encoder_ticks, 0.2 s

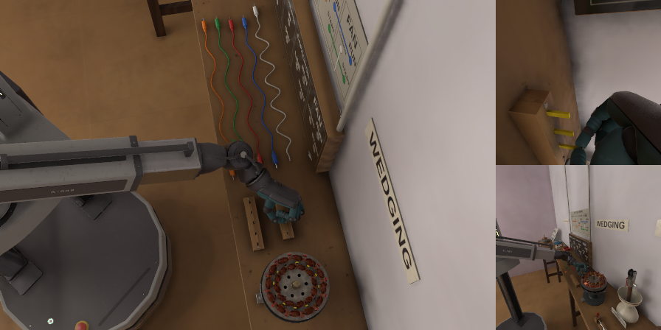R joints -53 69 115 -68 -49 34, 568 422 43, 53 -53 -66, 74 67 6, 0, tips 17 40 103, 20 54 103, 7 33 79, -8 29 71, -17 30 63. Torso joints 691. Base. Camera 694 116 1342, -22 27 -94, 77 64 0
1446,2836,115,1269,1488,2436,0,17,40,103,20,54,103,7,33,79,-8,29,71,-17,30,63,691,0,0,2048

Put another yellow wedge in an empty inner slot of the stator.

1443,2866,110,1292,1455,2411,0,17,42,103,20,51,102,7,33,77,-8,29,68,-16,31,62,691,0,0,2048
